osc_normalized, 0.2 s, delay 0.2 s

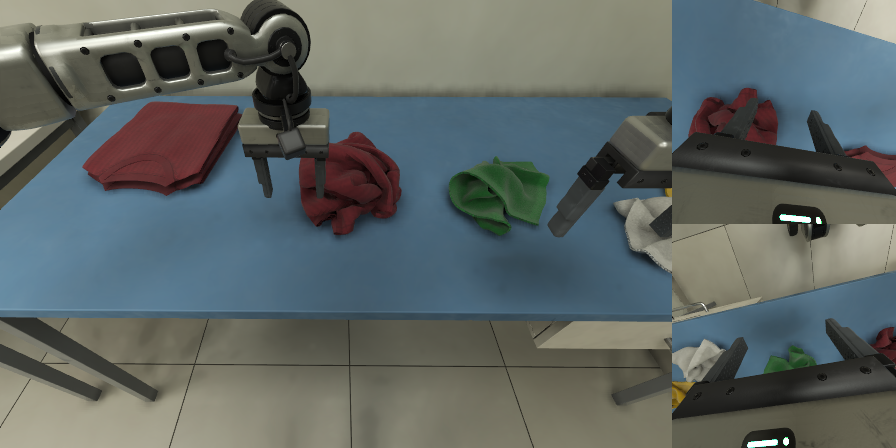R 350 -315 1006, 0 0 -100, 0 100 0, 110. L 477 66 948, -1 1 -100, 1 100 1, 70. Base. Head 0 48. Camera 119 0 1263, 67 0 -74, 0 -100 0

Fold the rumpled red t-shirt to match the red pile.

[0.000, 0.000, 0.000, 0.000, 0.000, 0.000, -1.00, 0.047, -0.106, -0.136, 0.008, 0.009, 0.005, -0.06, 0.000, 0.000, 0.000, 0.000, 0.000]
